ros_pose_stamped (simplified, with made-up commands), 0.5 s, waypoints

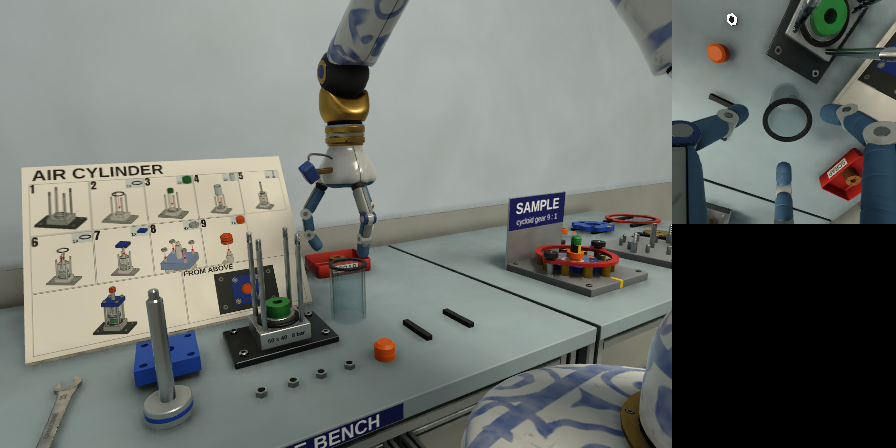R 516 29 981, 1 0 -100, 100 -10 1, 80, tips 0 -48 146, 42 24 147, -42 24 146. Base. Camera 25 334 1126, 85 -49 -20, -51 -86 -4
pose: {position: {x: 0.5164, y: 0.0291, z: 0.9815}, orientation: {x: 0.740, y: 0.672, z: 0.003, w: 0.001}}
gripper: {position: 0.0799}
thumb: {thumb_x: 0.0000, thumb_y: -0.0476, thumb_z: 0.1463}
index: {index_x: 0.0416, index_y: 0.0244, index_z: 0.1468}
middle: {middle_x: -0.0417, middle_y: 0.0239, middle_z: 0.1462}
base: {forward: 0.0000, left: 0.0000, turn_left: 0.000}

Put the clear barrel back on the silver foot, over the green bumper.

pose: {position: {x: 0.5144, y: 0.0272, z: 0.9312}, orientation: {x: 0.740, y: 0.672, z: 0.002, w: 0.001}}
gripper: {position: 0.0795}
thumb: {thumb_x: 0.0000, thumb_y: -0.0469, thumb_z: 0.1459}
index: {index_x: 0.0415, index_y: 0.0244, index_z: 0.1469}
middle: {middle_x: -0.0418, middle_y: 0.0239, middle_z: 0.1461}
base: {forward: -0.0001, left: 0.0000, turn_left: 0.000}
